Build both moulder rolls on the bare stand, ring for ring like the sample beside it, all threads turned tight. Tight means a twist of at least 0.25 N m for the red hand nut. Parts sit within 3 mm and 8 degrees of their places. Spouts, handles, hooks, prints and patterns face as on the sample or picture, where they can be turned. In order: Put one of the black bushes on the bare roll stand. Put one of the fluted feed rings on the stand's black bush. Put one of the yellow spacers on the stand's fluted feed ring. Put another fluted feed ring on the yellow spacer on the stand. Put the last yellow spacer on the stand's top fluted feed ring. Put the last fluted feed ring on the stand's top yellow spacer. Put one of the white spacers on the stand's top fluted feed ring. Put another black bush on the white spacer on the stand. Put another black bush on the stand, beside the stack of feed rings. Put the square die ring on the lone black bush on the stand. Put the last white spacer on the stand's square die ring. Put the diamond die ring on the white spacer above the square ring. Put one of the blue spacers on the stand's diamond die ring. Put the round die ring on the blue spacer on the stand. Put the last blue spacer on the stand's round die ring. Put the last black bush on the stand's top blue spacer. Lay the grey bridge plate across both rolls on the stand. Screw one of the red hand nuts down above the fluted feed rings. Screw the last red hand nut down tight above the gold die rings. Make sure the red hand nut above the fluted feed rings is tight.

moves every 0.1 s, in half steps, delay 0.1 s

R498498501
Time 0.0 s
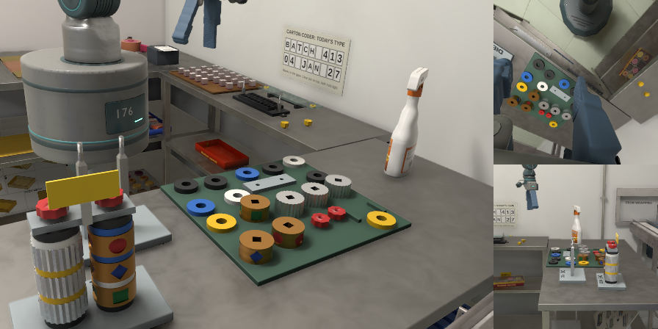C524 R481549515499600500555501583090e416427556

R512500499
R530504494
R562510488498498497500
R588518484497494492500
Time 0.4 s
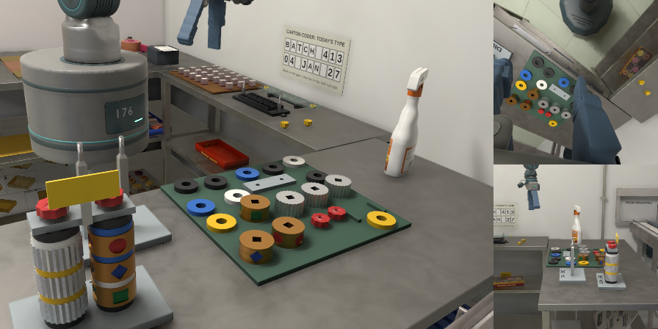C524 R487550514500600499555501583090e421429553

R606530483496490486500
R608542480494484480466
R603558480493480474500
R593570484494478474500
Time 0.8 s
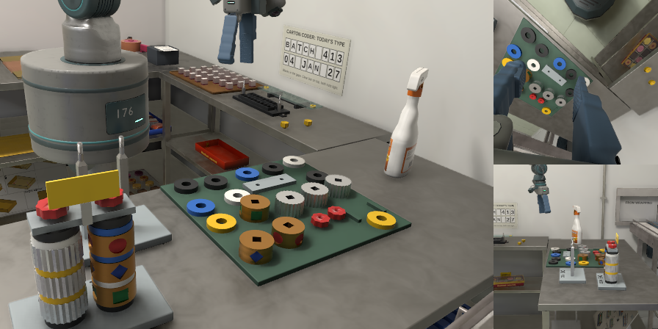C524 R511560509514599496545497589056e435434547

R577582487494478473500
R565590491494478471500
R545582492495482471500
R526566495495486474500
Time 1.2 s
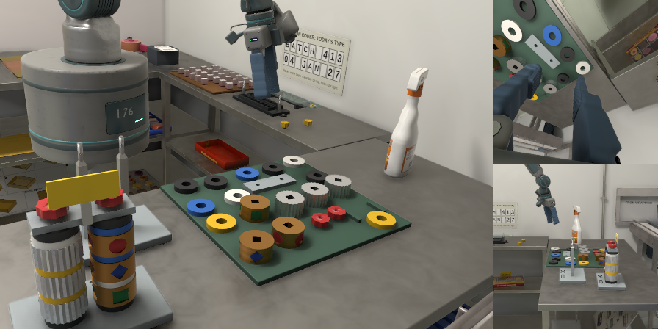C524 R522576508529596497532493595056e448442540

R514546496495490478500
R506532500495492483500
R504524499497494486500
R502520499498496488500
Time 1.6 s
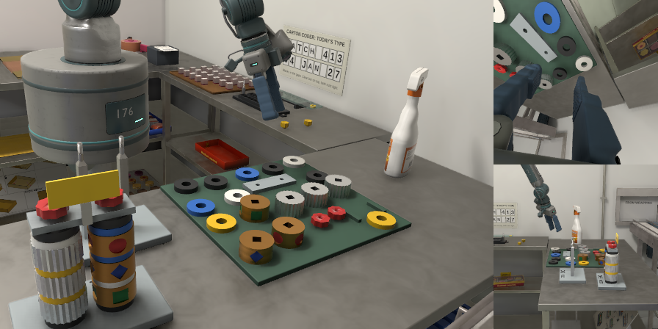C524 R525584507540591497525492596056e452446537

R502518499498496488500
R502516499498496488500
R501520502498496488500
R503524501497496486500
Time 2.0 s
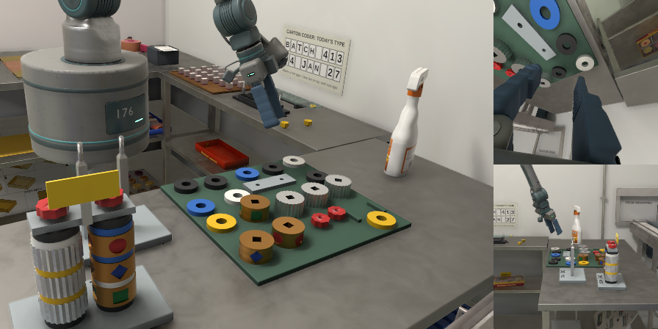C524 R525588507547588497522492597056e454449534

R504528500496494482500
R503534497497494480500
R501532497496496482500
R499524496496498489500
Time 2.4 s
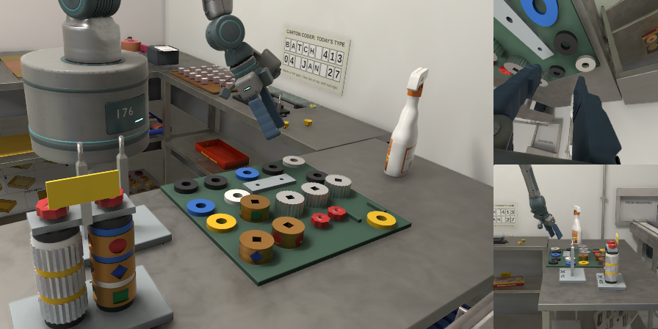C524 R526595507557582497518491598056e458454529

R498512501
R498504501499500498500
hold
hold
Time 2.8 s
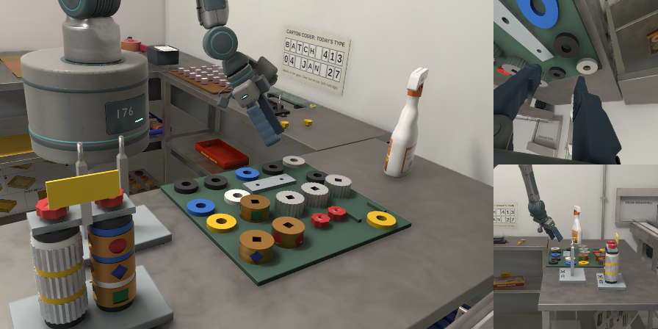C524 R526597507559581496517492598056e459456528

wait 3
R499496503
hold
R497496503
hold
hold
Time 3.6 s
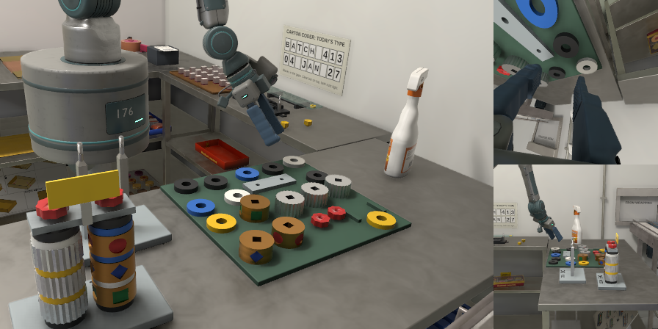C524 R526597507559581496517492598056e459456528

hold
R504514501
R508532499
R506550500
R502554499
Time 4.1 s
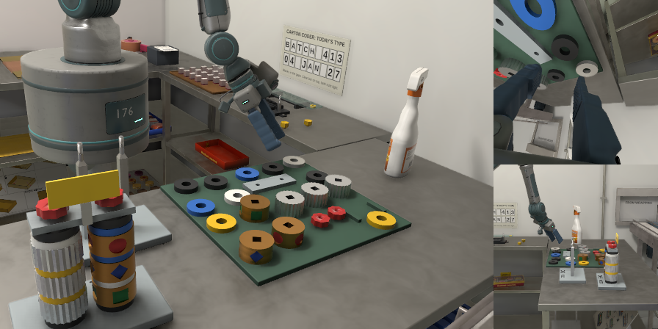C524 R527603507559581497517492598056e463460526

R498556501
R498552501
R496542501
R498526501
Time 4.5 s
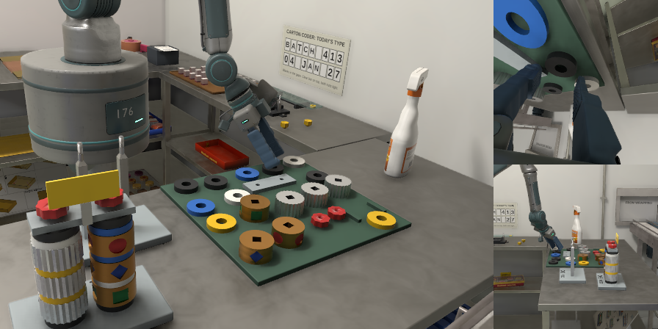C524 R527614507559581497517492598056e469469523

R498512501
R498504501
hold
hold
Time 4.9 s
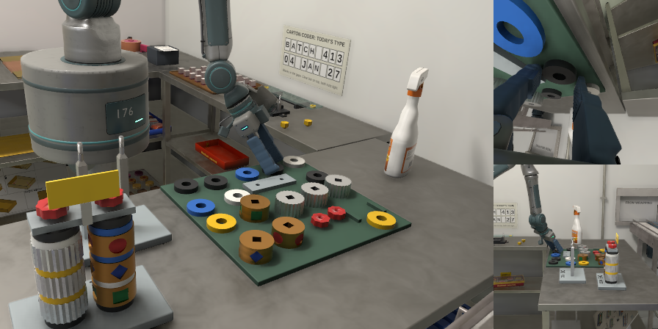C524 R527616507559581496517492598056e470471522

hold
R498498501500500500483
hold
hold
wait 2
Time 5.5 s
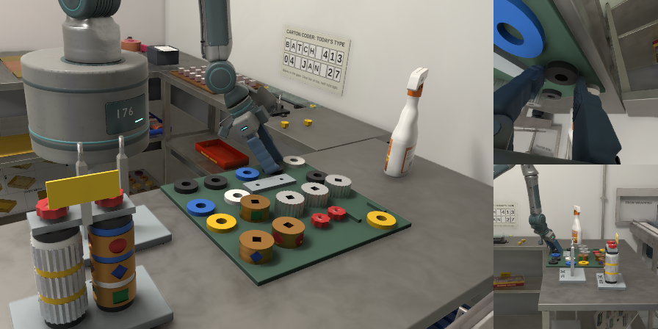C524 R527616507559581496517492598050e470471522

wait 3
R498478501
R495456498
R484430485
R467418467500502500500
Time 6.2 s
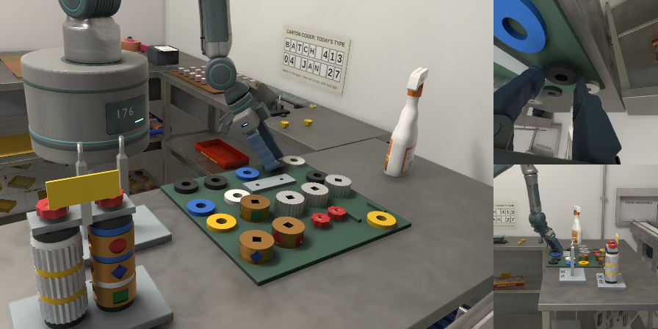C524 R527611507559581496517492598050e466465523

R449422446500506500500
R435436432500510500500
R429446426500514500500
R427446426500516500500
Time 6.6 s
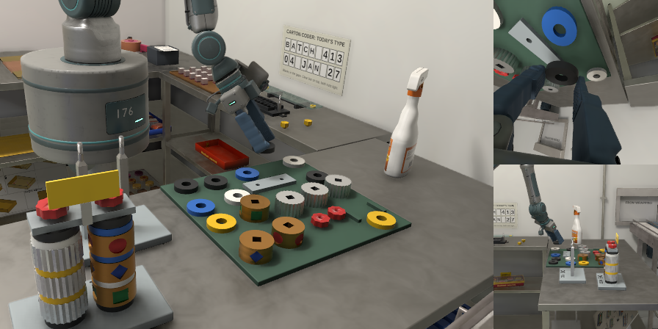C524 R516596496559580494522492597050e451454520

R428444425500516500500
R427444426500514500500
R428446425500514500500
R427446426498516501500
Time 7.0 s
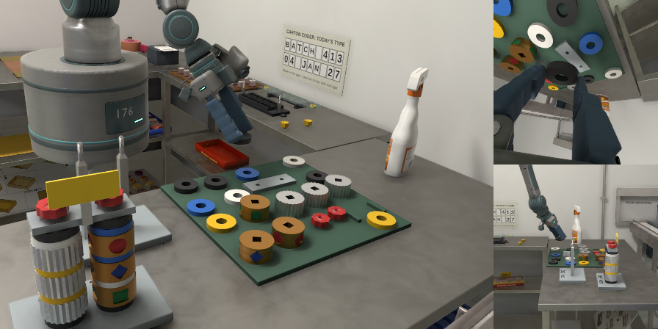C524 R502586480558580488532491594050e437446518

R429446426498516501500
R429446427498514501500
R427450424500514500500
R425452422500516500500
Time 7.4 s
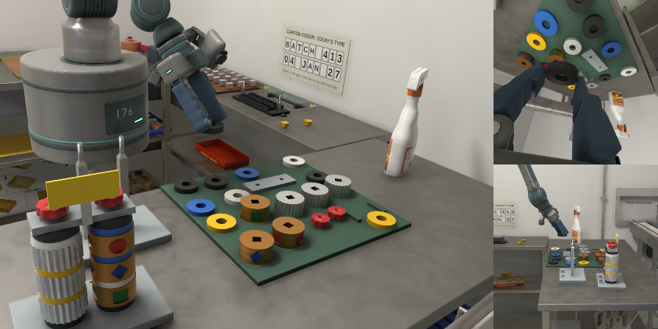C524 R487575465557580482541491591050e424441519

R424456422498516501500
R424460422498516501500
R424466423498514501500
R423470421500514500500
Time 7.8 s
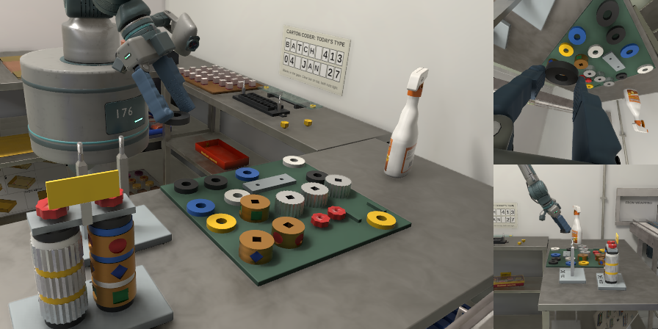C524 R472567449554580476551491586050e415439518

R421474421500516500500
R419480420499516501500
R420486419499516501500
R423494422499514501500
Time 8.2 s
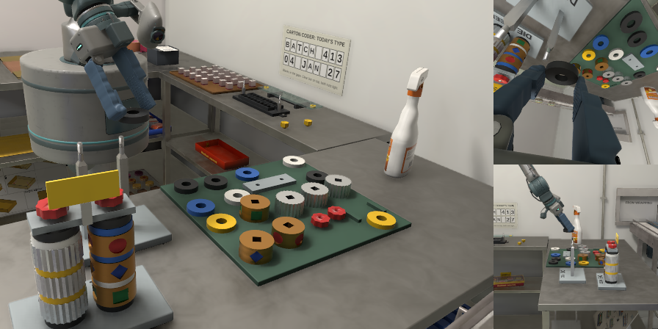C524 R456563432552581471559491580050e408441513

R433504434500510500500
R448512450
R469514472
R486512489497502500500
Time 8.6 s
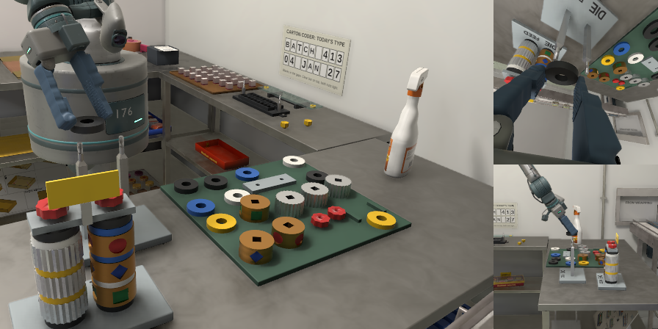C524 R444565420550581469563491577050e404445506

R496506499
hold
hold
hold
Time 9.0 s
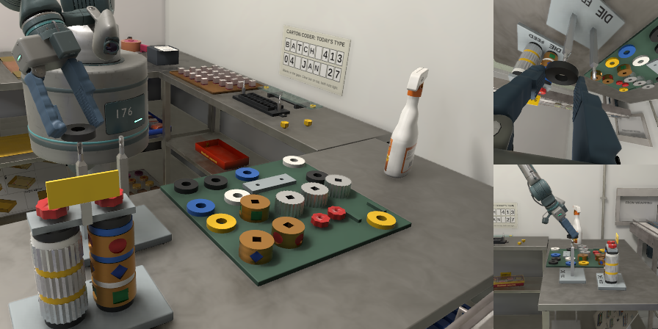C524 R443566419550580467564492576050e404446506

hold
hold
hold
R502496504
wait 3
R500516503
R500538503
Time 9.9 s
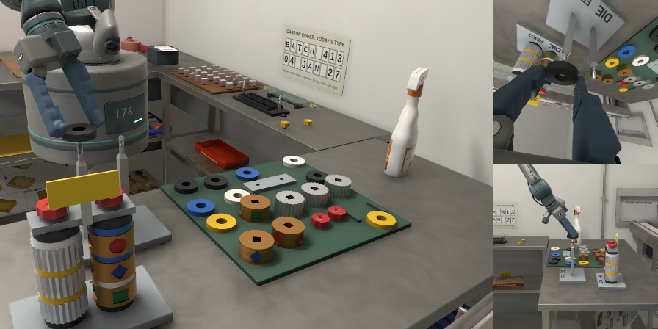C524 R443566419550580467564492576050e404446505

R500556503
R499562502
R499570502
R499576502
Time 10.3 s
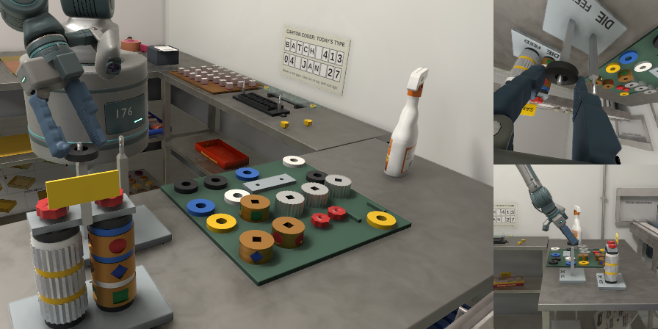C524 R443578419550580468564491577050e405452498

R501582506
R500582503
R500582503
R500582503
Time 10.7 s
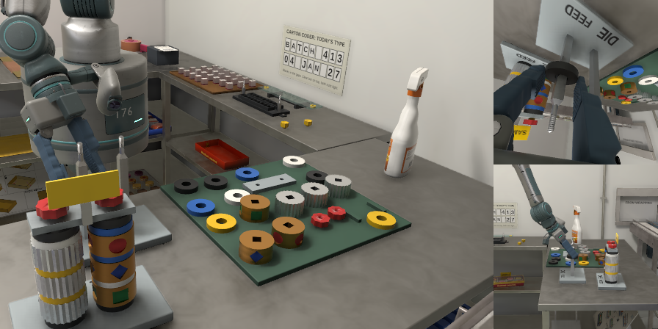C524 R443595418550580468564491577050e406463488

R500574503
R500564503
R500546503
R501528506
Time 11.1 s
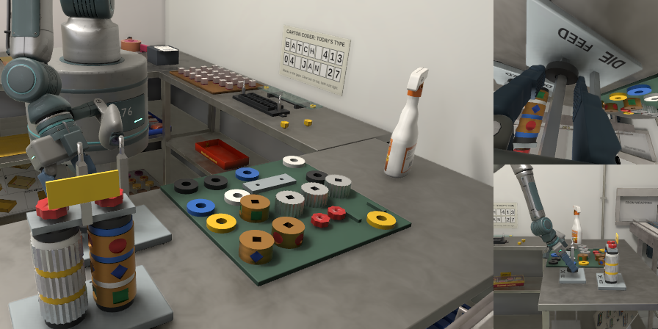C524 R443610419550580468564491577050e407473481

R500512503
R500504503502500501510
R500500503502500501507
hold
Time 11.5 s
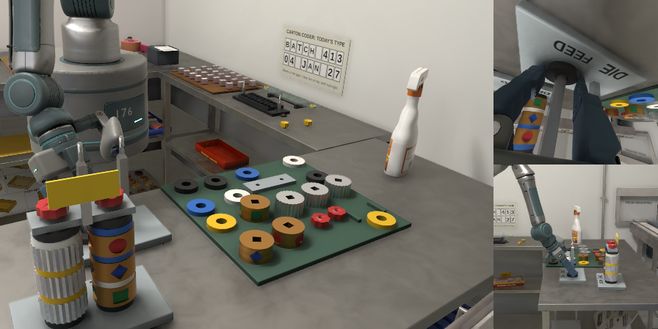C524 R443613419550581468564491576052e407475480

hold
hold
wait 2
R502494504
R501490508
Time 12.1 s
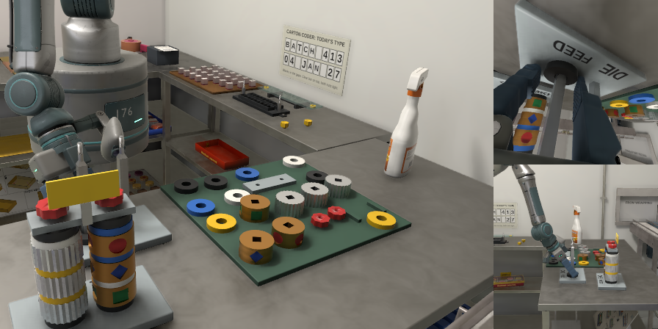C524 R443613419549581468564491576057e407475480

R492480519
R482472534
R477460562500498500500
R487454588500494500500
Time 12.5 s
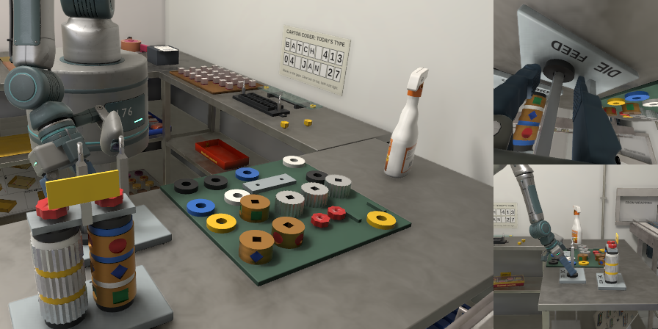C524 R441609423549581468564491576057e405469484

R508460606500486500500
R531472611500480500507
R552486612500474500500
R563492610501472499500
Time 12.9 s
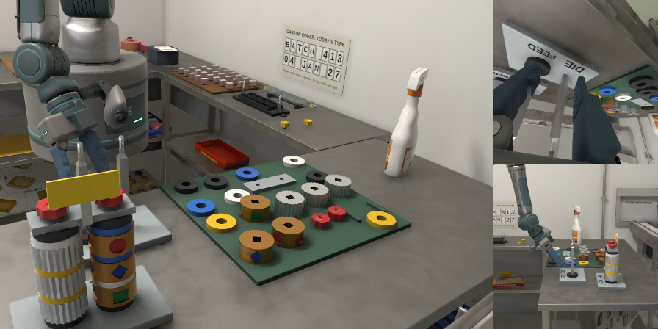C524 R444602443552581472556492582062e408459491

R567498606501472499500
R570498603502472499500
R577498600500472500500
R584496593500472500500
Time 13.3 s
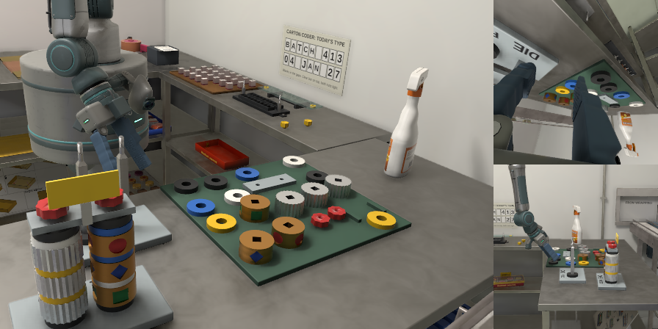C524 R457602464557581483540492591064e417457496

R593496581502472499500
R598498572502472499500
R606498557502474499500
R613496542499474498500
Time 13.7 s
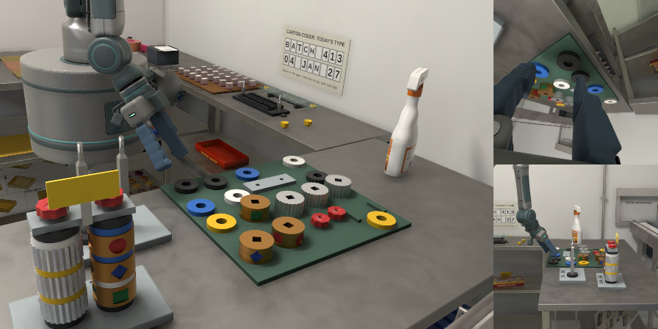C524 R476602479558581494522492597064e432457501

R616496523499472498500
R617496509500472500500
R617496494500474500500
R615496484500474498500
